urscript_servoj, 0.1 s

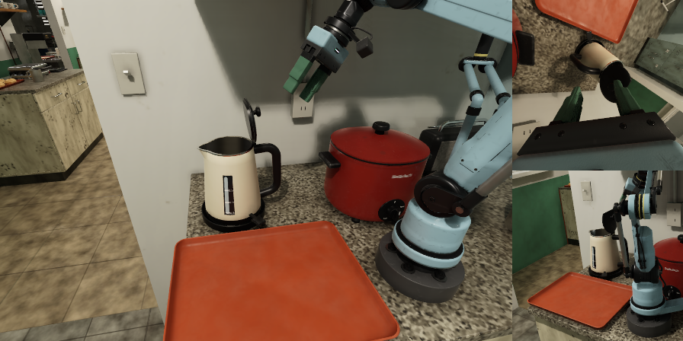R joints 24 -18 72 29 77 -12, 324 -34 342, 40 35 -85, 17 88 44, 58. Camera 56 517 478, 50 -71 -49, -82 -57 -1
servoj([0.4255, -0.3126, 1.2641, 0.5144, 1.3472, -0.2174])
rq_move(98)

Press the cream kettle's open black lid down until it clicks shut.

servoj([0.5098, -0.3063, 1.3219, 0.5911, 1.3856, 0.1242])
